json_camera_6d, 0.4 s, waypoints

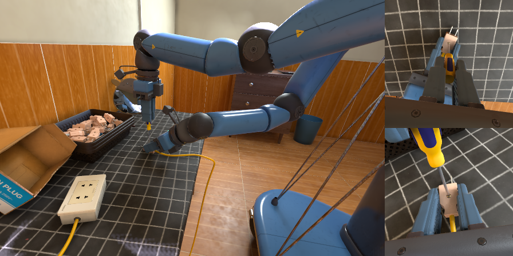R -147 65 667, -76 32 56, 46 -33 82, 25. L -146 -37 627, -8 91 40, 26 -37 89, 15. Camera 879, 7 -91 -40
{"right": {"position": [-0.147, 0.065, 0.667], "rotation": [-0.450, -0.887, -0.106, 0.464, -0.334, 0.820], "gripper": 0.025}, "left": {"position": [-0.146, -0.037, 0.627], "rotation": [-0.962, -0.173, 0.213, 0.264, -0.369, 0.891], "gripper": 0.015}}

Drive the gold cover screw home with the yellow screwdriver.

{"right": {"position": [-0.148, 0.066, 0.668], "rotation": [-0.452, -0.886, -0.105, 0.464, -0.334, 0.821], "gripper": 0.000}, "left": {"position": [-0.145, -0.041, 0.625], "rotation": [-0.969, -0.160, 0.187, 0.235, -0.375, 0.897], "gripper": 0.000}}
